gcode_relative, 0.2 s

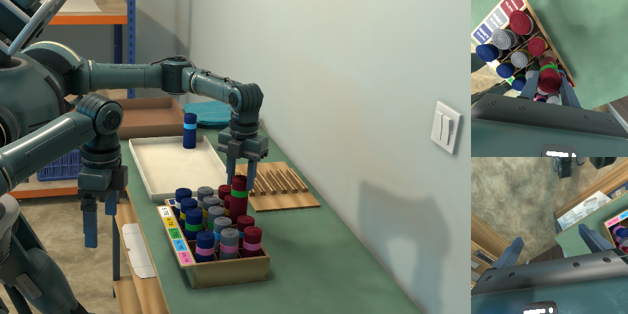R 329 -297 281, 0 0 -100, 0 100 0, 110. L 535 133 187, 1 -1 -100, 92 -38 1, 40. Base. Camera 669 -1400 921, -9 91 -40, 99 12 6

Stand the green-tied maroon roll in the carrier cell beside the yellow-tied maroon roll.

T2 G91 G1 X0.2 Y-0.1 Z-1.4 A0.0 B0.0 C0.0 S31.7
